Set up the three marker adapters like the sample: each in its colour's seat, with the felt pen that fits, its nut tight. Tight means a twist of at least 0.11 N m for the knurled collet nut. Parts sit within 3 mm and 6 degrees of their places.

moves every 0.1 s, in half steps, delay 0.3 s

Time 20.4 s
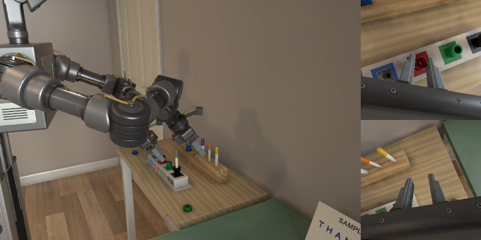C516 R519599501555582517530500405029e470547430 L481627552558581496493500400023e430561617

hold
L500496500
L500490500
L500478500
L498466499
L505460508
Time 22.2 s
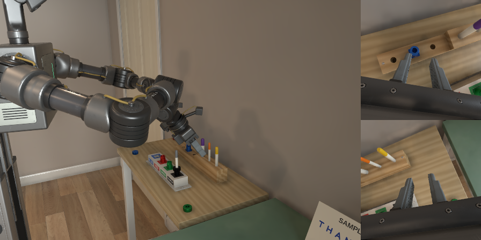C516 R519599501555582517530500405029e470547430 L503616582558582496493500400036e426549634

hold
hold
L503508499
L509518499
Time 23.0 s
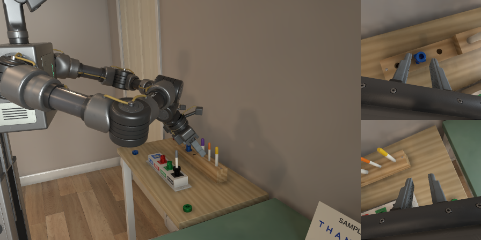C516 R519599501555582517530500405029e470547431 L506620584558582497494500400036e425551633

L505510498
hold
hold
L499500502500500500483
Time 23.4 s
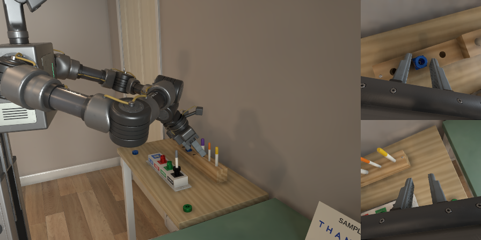C516 R519599501555582517530500405029e470547431 L510626584557582497494500400036e426554630

hold
hold
hold
hold
hold
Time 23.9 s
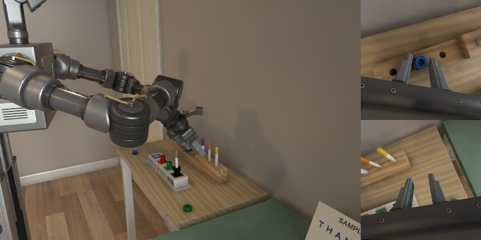C516 R519599501555582517530500405029e470547431 L510626584558582497494500400022e426554630

L500492500500500500495
R501500503 L500484500
R503500510 L500470500
R504498523500498500500e509488516 L496460499
R508498543500494500500e516472531 L482458491
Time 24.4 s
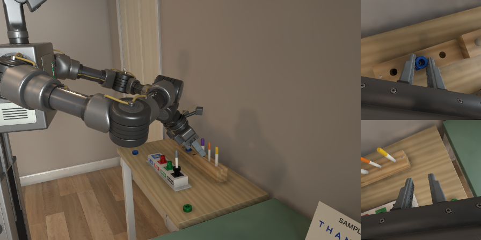C516 R519599501555582517530500405029e470547430 L509625584557582497494500400022e426554630

R513498564500490500500e520466544 L461462484
R517498583500486500500e520474563 L434474472
R519498594500486500500 L409484463
R519498600500486500500 L397498456
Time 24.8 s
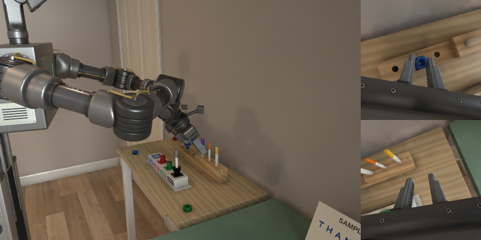C516 R521599508555582519533500406029e472545434 L507618582558582497494500400022e427551632

R519500599501484498500 L397502456
R519502588501486498500 L406510459e509500488
R516504574503488499500 L417514464e517486483
R511506551503492499500 L443518475e517486483
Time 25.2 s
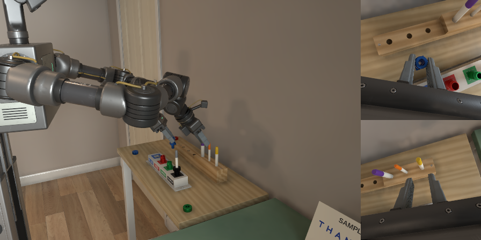C516 R525599528552582524542500409029e475541449 L489615575558581497494500400022e424551635

R506508530500494500500 L468518484e511492487
R502506513 L486514493e505498493
Le503498499
hold
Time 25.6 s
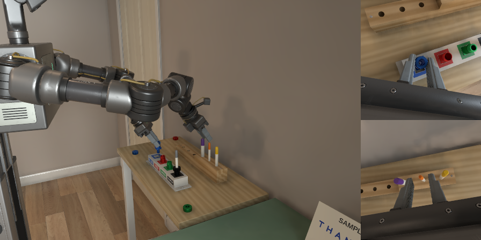C516 R528600542550582529550500413029e476541463 L473618568558582497494500400022e427550631

hold
hold
hold
R502508501 L500510500
R504520501 L500522500
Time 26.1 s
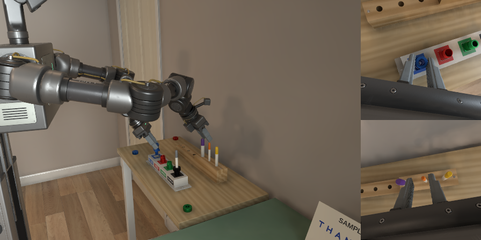C516 R528600542550582529550500413029e476542463 L473619568557582497494500400022e427550631

R506540500 L500530500
R510554502 L500532500
R512562502 L500530500
R509558503 L498524499
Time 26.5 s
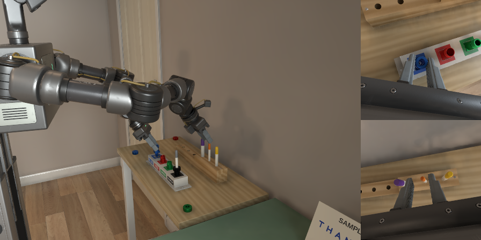C516 R529603543550582529550500413029e475543464 L473622568557582497494500400022e427551631

R508544503 L498512499
R504528501
R503512499
L500502500
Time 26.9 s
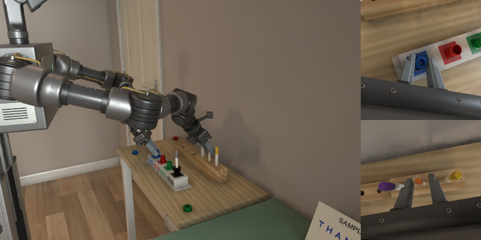C516 R531616543550582529550500413029e473550466 L473627568558582497494500400022e424556632

hold
R500500500500500500479
hold
hold
hold
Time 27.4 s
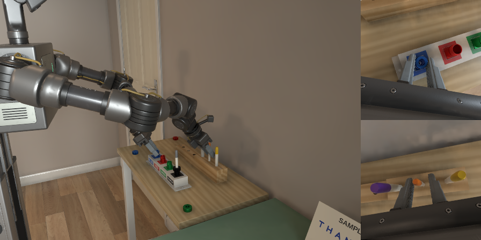C516 R531618543550582529550500413029e473551466 L473627568558582497494500400022e424556632

hold
R500500500500500500497
hold
hold
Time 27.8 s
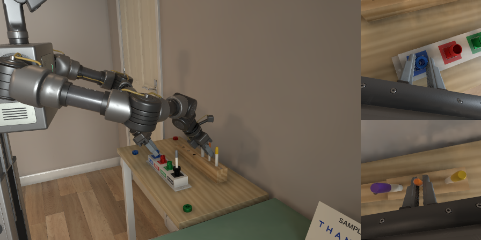C516 R531618543550582529550500413009e473551466 L473627568558582497494500400022e424556632

hold
hold
L500502500500500500514
hold
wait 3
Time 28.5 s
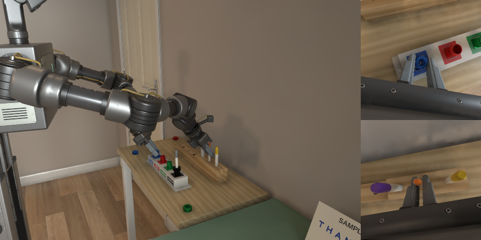C516 R531618543550582529550500413008e473551466 L473627568558582497494500400022e424556632

hold
L500494500
L500488500
R500492500 L500478500
R500476500 L500466500
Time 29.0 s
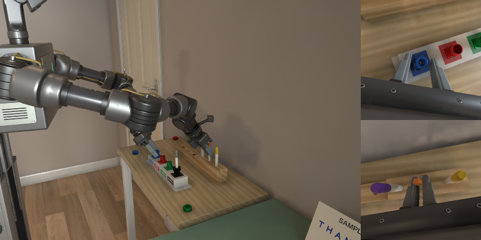C516 R531618543550582529550500413008e473551466 L473628568558582497494500400036e424556632

R500452500 L500458511
R500426500 L499454527
R490418503 L499456555500496500500
R472430513 L500460583500488500500e481438557
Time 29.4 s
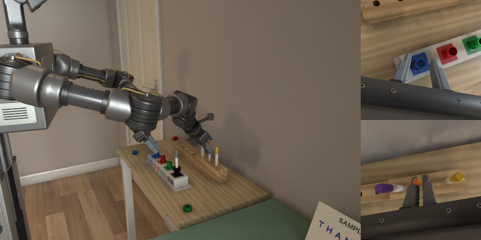C516 R531613543550582529550500413008e474548465 L473621568558582497494500400036e426552632

R446454525500496500500 L502466601500480500500e475436557
R422470538500488500500 L501468607499478502500e462450563
R406486542500484500500 L500474606499478502500
R396494545500482500500 L501472609500476500500
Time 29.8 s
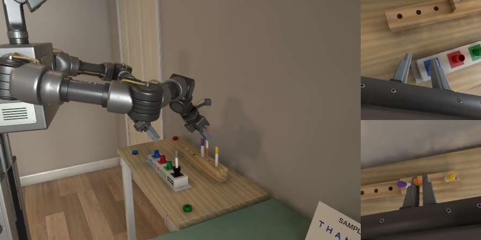C516 R527600545550581529550500414008e475542465 L473613581558581500500500400036e423545639

R396502547499480502500 L499474608502476501500
R396504547499478502500e500486530 L500474611501478503500
R396504545499480502500e502470537 L500474611499478502500
R396504545500480500500e500468540 L499474608500478500500
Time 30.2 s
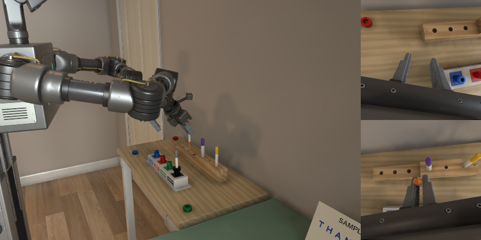C516 R508597553547581535560500420008e475542468 L473607604557582509517500401036e414536652

R401506545500480500500e497476544 L498474604500478500500
R411508540499482502500e494476547 L498478593500480500500
R430512530499486502500e492490540 L501482573500484500500
R455512518499490502500e494502523 L502488548502490501500
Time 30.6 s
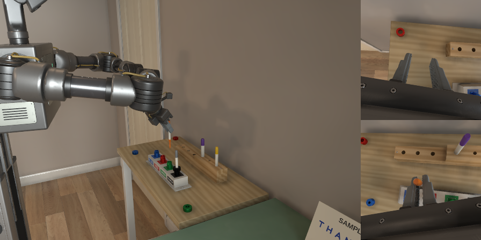C516 R486598563541581541571500430008e475538475 L473602627554582518532500405036e403532662

R478512509 L501492526502494501500
L501496509
hold
hold
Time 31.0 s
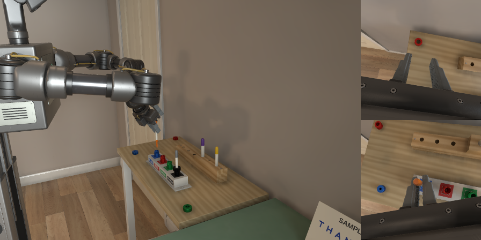C516 R473600569537582544577500436008e474536483 L472599641551583523541500409036e395529667

hold
R501510498
R503520499
R503530499
R500536500
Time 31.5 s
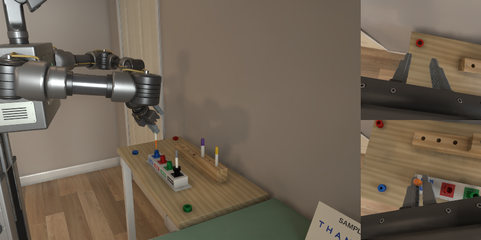C516 R473601569537582544577500436008e473536483 L472599641551583524542500409036e395528667

R498538499
R498538499
R500536500
R501536498
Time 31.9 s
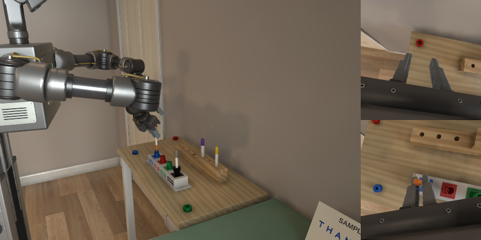C516 R473607569536582544577500436008e473540482 L472599641551583524542500409036e395529667

R500528500
R500522500
hold
hold
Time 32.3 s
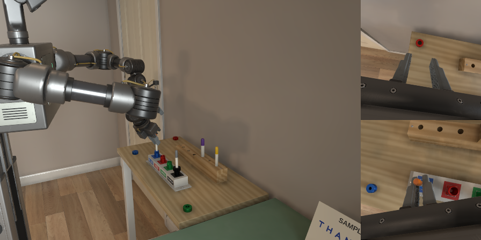C516 R473616569536582544577500436008e472547481 L473599641551583524542500409036e395529667

R498500499
hold
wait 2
R500500500500500500521
hold
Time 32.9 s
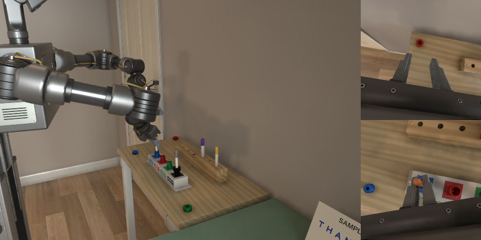C516 R473617569537582544577500436008e471548481 L472599641551583524542500409036e395529667

hold
hold
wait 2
R500494500
R500482500
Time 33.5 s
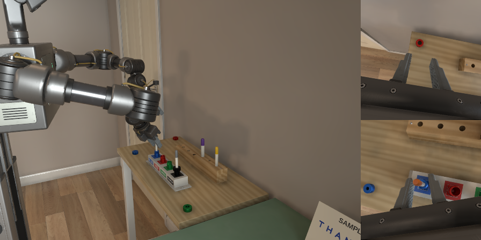C516 R473617569537582544577500436029e471548481 L472599641551583524542500409036e395529667

R500462500
R500440500
R510432497
R527440491
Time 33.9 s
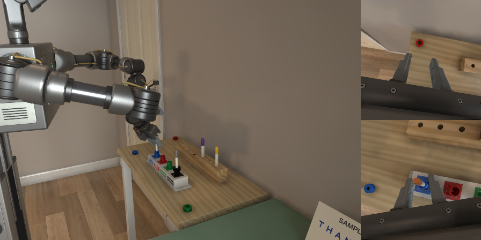C516 R473615569536582544577500436029e472546481 L473599641551583524542500409036e395529667

R553456483500504500500
R582470474500510500500
R601482469500516500500
R606492466500520500500
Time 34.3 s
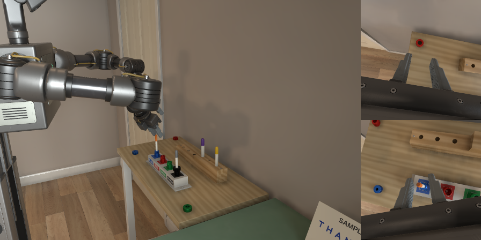C516 R475603568537582545577500436029e474539481 L472599641551583524542500409036e395529667

R606496466501520498500
R603496467501520498500
R599498468501520498500
R589502471500518500500
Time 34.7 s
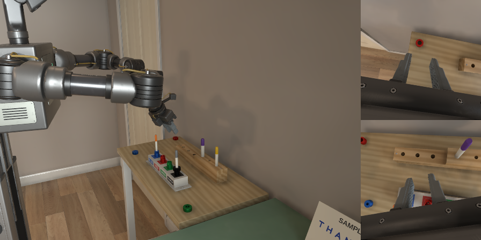C516 R495599562541582540570500429029e476535474 L473599641551583524542500409036e395529667

R570506477500514500500
R544508484500508500500
R522508491501504498500
hold
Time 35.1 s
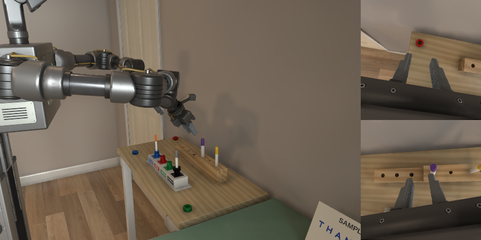C516 R516599556546582534560500420029e476534471 L472599641551583524542500409036e395529667

hold
hold
hold
R502508501
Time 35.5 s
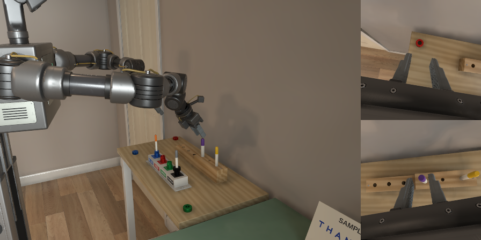C516 R522600554548581533556500417029e476535471 L472599641551583524542500409036e395529667

R504520501
R505538504
R509552505
R511562506
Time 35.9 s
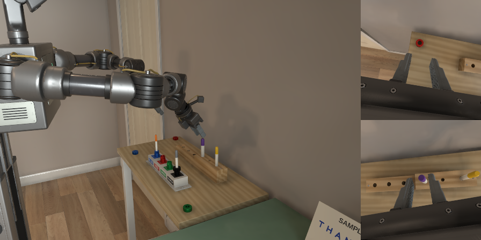C516 R522601554548581533557500417029e476535471 L472599641551583524542500409036e395529667

R510560508
R504546506500500500500
R503526503
R502510501
